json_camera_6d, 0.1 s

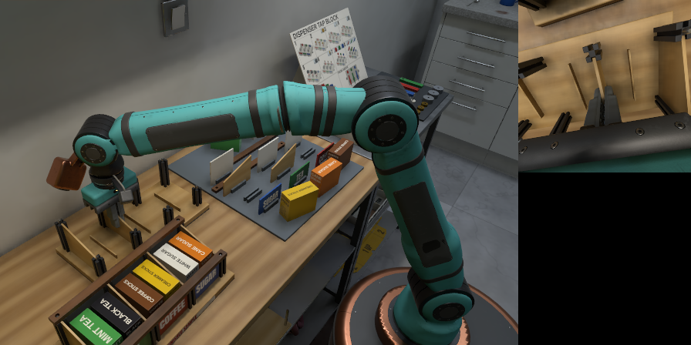R -328 111 981, -5 78 62, -60 47 -65, 3. Camera 780, 5 -79 -62
{"arm": {"position": [-0.328, 0.111, 0.981], "rotation": [0.801, 0.404, -0.443, -0.597, 0.475, -0.646], "gripper": 0.003}}

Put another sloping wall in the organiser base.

{"arm": {"position": [-0.328, 0.114, 0.983], "rotation": [0.801, 0.404, -0.442, -0.597, 0.475, -0.647], "gripper": 0.000}}
